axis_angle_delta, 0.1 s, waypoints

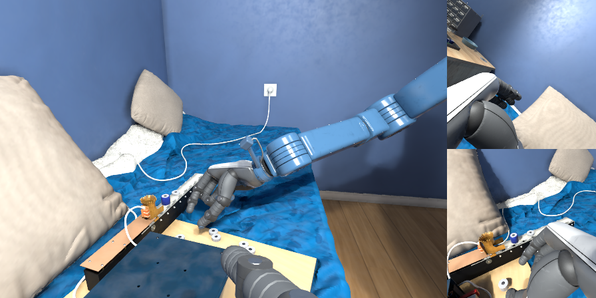R 852 -158 71, 52 43 -73, 63 -77 0, 33, tips 22 29 177, 22 104 178, 9 62 106, -14 57 94, -30 55 85. L 740 318 312, 76 -62 -18, -64 -75 -13, 136, tips 21 15 175, 30 -148 177, 6 -149 178, -18 -150 173, -40 -147 146. Camera 666 418 447, 19 -93 -32, -98 -19 -2

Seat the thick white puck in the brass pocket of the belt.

right position: 2.9 2.5 -2.4; rotation: 0.44 -0.07 -0.90 0.6; gripper: 2.4; thumb: -0.1 0.6 0.0; index: -0.1 -0.7 0.0; middle: 0.0 -0.1 -0.1; ring: 0.0 0.0 0.0; little: 0.1 0.0 0.0
left position: 0.1 -0.1 0.0; rotation: -0.03 -0.87 -0.49 0.1
